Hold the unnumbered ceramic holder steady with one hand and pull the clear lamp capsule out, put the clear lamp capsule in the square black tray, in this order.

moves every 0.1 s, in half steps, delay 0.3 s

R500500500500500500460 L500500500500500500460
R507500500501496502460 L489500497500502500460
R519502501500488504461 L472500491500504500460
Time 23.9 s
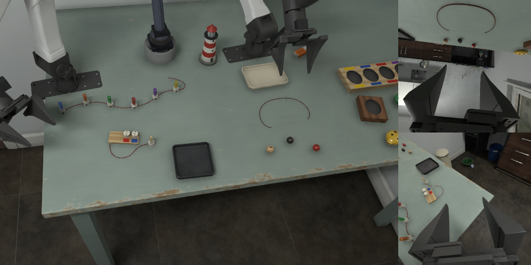C555 R420689373570553452450489414075 L578689428516554417599491514075

R537504504502476508500 L444500484501506502481
R555508507503464512500 L420504478502508503500
R569512511502456515500 L405506472504506502500
R575514514504452519500 L398504469502502503500
R576516515504450519500 L400502464502498503500
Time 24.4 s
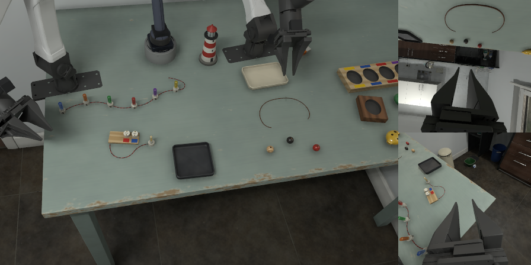C555 R423689372572554457456488411032 L571689426510554417599491506023

R576516515505448520500 L399494459498496504500
R576516515503448521500 L397490456496494505500
R575516514503448521500 L395490455494496506500
R573518513503448521500 L391488453492498507500
R570522512503448521500 L386488451491502508500
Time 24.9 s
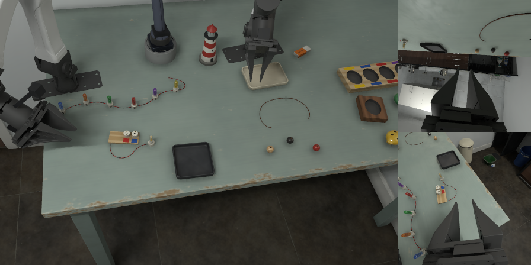C555 R440690374577562483490486402032 L546692421497560420599492491023

R567522512503448521500 L380488450492504510500
R568522513504448523500 L377486449493506511500
R566522514504448523500 L374488451494508510500
R568522518504446523500 L368490453494510510500
R565526520506446522500 L365494456496510509500
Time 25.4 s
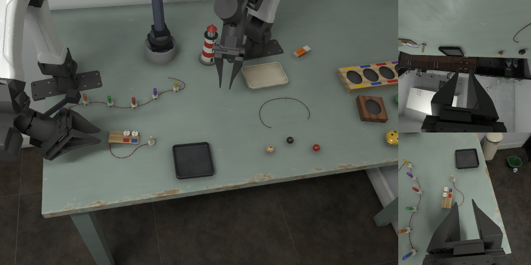C555 R453692375572569506520487403032 L527692416492561421598492484023

R563530521506446522500 L365496459497512511500
R559536526505446520500 L370502456499512510500
R552540530503446521500 L378510451499512510500
R541544534503450521500 L395524448499514510500
R529544534502454520500 L414534449501514509500
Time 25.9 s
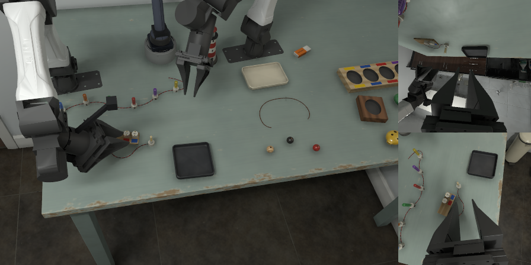C555 R469697376557576531555493417032 L500693408482561423597495474023

R517540532503460517500 L436538454500514507500
R505534527502468515500 L452534461498514508500
R499524522502476511500 L466524469
hold
hold
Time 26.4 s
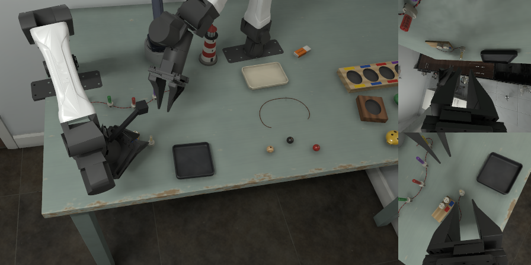C555 R477703381541580544574499433032 L487699400477563425595498469023

hold
hold
hold
R498504504 L495500496
R505512509500500500500 L492500486497502502500
